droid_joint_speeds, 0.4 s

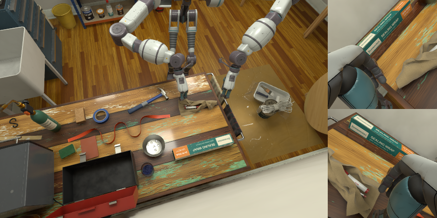R joints 108 41 -85 106 48 -69 61, 790 -79 115, 1 -1 -100, 99 17 1, 40, tips 21 28 153, 30 88 154, 6 88 154. L joints -28 138 35 109 60 -33 75, 779 220 121, -1 0 -100, -99 16 1, 40, tips 22 -28 153, 30 -88 155, 6 -88 154. Torso joints 388. Base. Camera 1442 -218 1192, -44 1 -90, 1 100 0

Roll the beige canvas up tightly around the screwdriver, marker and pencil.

[0.00, 0.00, 0.00, 0.00, 0.02, 0.00, 0.00, 0.66, 0.000, 0.000, 0.000, 0.000, 0.000, 0.000, 0.000, 0.000, 0.000, -0.24, 0.03, 0.33, -0.17, 0.15, -0.16, -0.23, 0.67, 0.000, 0.000, 0.000, 0.000, 0.000, 0.000, 0.000, 0.000, 0.000, 0.001, 0.000, 0.000, 0.000]
